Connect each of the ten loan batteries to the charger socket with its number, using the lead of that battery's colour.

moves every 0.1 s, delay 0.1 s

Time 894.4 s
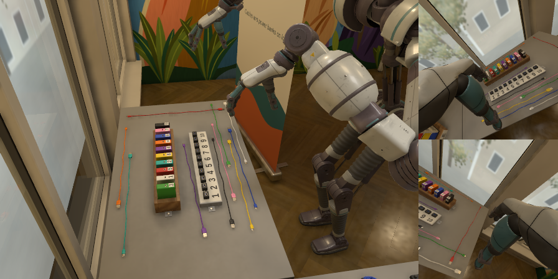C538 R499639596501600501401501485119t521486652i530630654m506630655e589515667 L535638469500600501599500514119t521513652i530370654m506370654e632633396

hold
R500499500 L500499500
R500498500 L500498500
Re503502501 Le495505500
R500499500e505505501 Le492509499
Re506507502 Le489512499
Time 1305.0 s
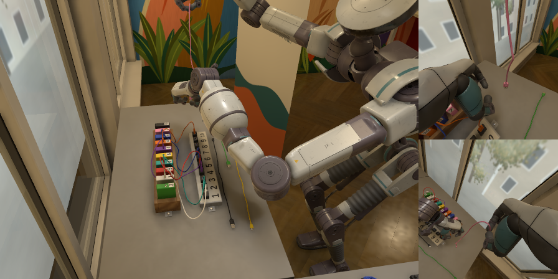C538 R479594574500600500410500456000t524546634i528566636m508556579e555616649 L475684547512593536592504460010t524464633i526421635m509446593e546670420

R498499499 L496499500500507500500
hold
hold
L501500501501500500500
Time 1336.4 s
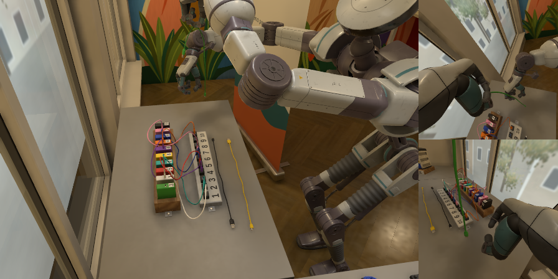C538 R480686574524592470428496431010t524537633i526579635m508555592e581648666 L485603554500600500581501441000t524451634i528435636m509445579e536600439

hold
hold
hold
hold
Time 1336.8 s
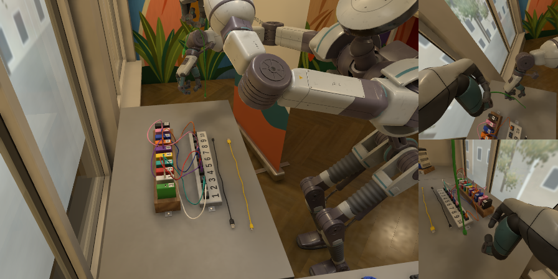C538 R480686574524592470428496431010t524537633i526579635m508555592e581648666 L485603554500600500581501441000t524451634i528435636m509445579e536600439

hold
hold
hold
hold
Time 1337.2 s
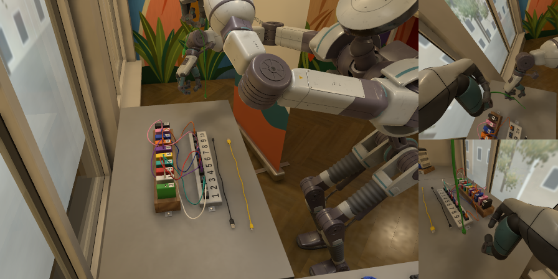C538 R480686574524592470428496431010t524537633i526579635m508555592e581648666 L485603554500600500581501441000t524451634i528435636m509445579e536600439

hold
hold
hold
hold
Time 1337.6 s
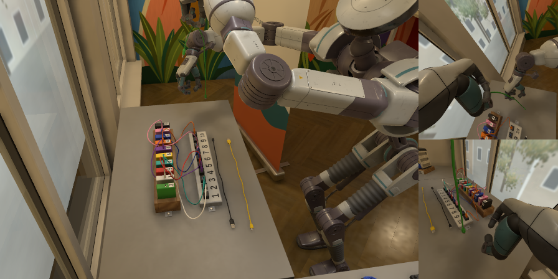C538 R480686574524592470428496431010t524537633i526579635m508555592e581648666 L485603554500600500581501441000t524451634i528435636m509445579e536600439

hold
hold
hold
R508500494500499500500
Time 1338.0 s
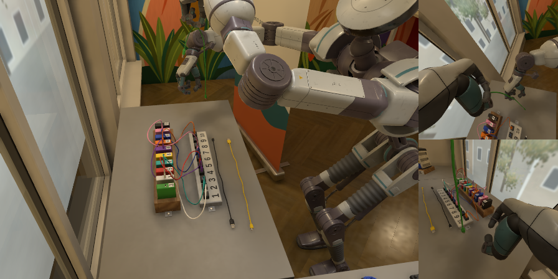C538 R480686574524592470428496431010t524537633i526579635m508555592e581648666 L485603554500600500581501441000t524451634i528435636m509445579e536600439

R516500487
R522500483501498501500
R524500482
R522500482500499500500
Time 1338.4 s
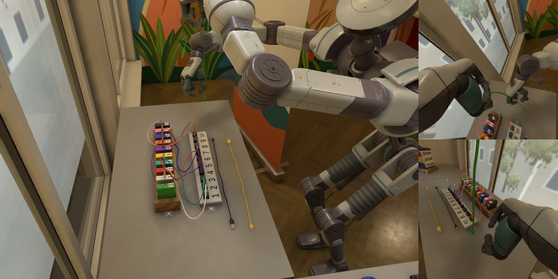C538 R488686568523593471429496429010t524537633i526579635m508555592e584647668 L485603554500600500581501441000t524451634i528435636m509445579e536600439

R519500485
R515500489
R511500492
R506500496
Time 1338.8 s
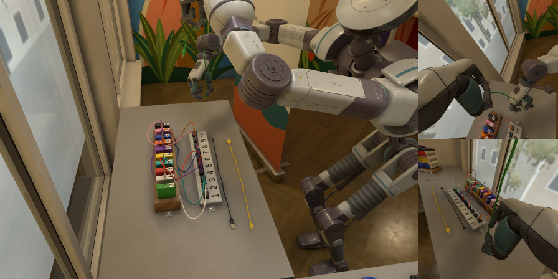C538 R495686563524593471430496429010t524537633i526579635m508555592e587646669 L485603554500600500581501441000t524451634i528435636m509445579e536600439

hold
hold
hold
R499500501t500502500i500497500
Rt500504500i500496500
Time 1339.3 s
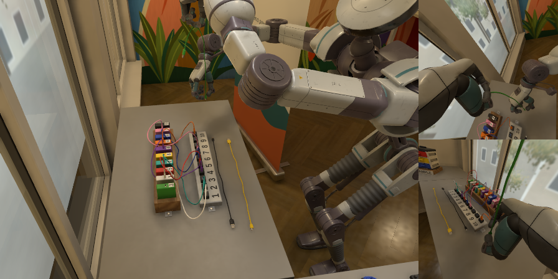C538 R496686562524593471430496429010t524537633i526579635m508555592e587646669 L485603554500600500581501441000t524451634i528435636m509445579e536600439

R499500501i500495500
Rt500503500i501495500
Rt500503500i501495500
Ri501495500
